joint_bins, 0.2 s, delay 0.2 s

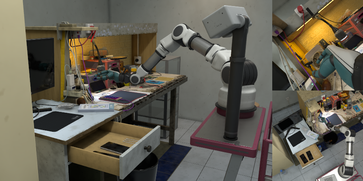R joints 37 65 31 85 -48 -47 79, 1092 -200 182, 62 77 -15, 79 -59 18, 16, tips 15 25 125, 15 69 125, 6 43 75, -10 40 66. Camera 116 1158 505, 45 -86 -24, -89 -46 0

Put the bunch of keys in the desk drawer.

127 132 131 115 120 140 143 43 128 128 128 128 128 128 128 128 128 128 128 128
